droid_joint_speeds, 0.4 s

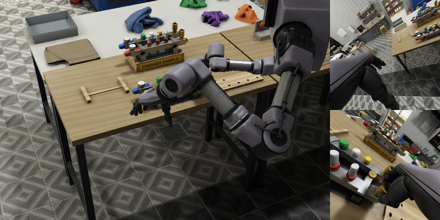R joints -17 5 109 -30 -77 68, 343 -386 114, 1 -1 -100, 46 -89 1, 24, tips 14 27 124, 22 67 125, 5 66 125, -12 43 56, -28 40 50. L joints 23 63 119 80 -86 -3, 480 400 458, 0 0 -100, -82 57 0, 96, tips 15 12 123, 26 -105 124, 5 -106 125, -16 -106 122, -40 -102 103. Torso joints 703. Base. Camera 334 1490 1335, 8 -79 -61, -99 -10 -1

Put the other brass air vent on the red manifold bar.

[0.59, -0.11, -0.54, -0.13, -1.15, 1.45, 0.88, -0.009, -0.052, 0.016, 0.002, 0.029, 0.007, 0.000, 0.029, 0.010, 0.000, 0.000, 0.000, 0.000, 0.000, 0.000, 0.00, 0.01, 0.00, 0.00, 0.00, 0.00, 0.00, 0.000, 0.000, 0.000, 0.000, 0.000, 0.000, 0.000, 0.000, 0.000, 0.000, 0.000, 0.000, 0.000, 0.000, 0.000, 0.000, 0.000, 0.000, 0.000]
